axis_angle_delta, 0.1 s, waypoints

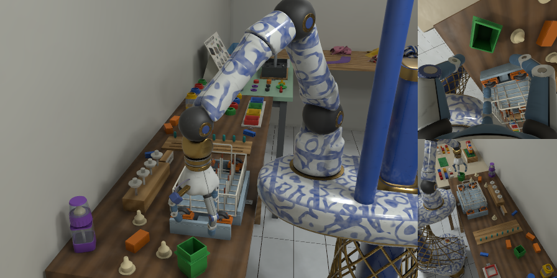R 332 335 131, 0 -8 -100, 67 -74 6, 89, tips 0 -53 147, 46 26 147, -45 26 147. Base. Camera 122 1087 686, 22 -89 -41, -97 -24 -1

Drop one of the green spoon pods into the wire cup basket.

position: 1.0 3.2 -1.4; rotation: 0.33 0.05 0.94 13.1; gripper: 9.0; thumb: 0.0 0.0 0.0; index: 0.0 0.0 0.0; middle: 0.0 0.0 0.0
base: 0.1 0.0 0.0
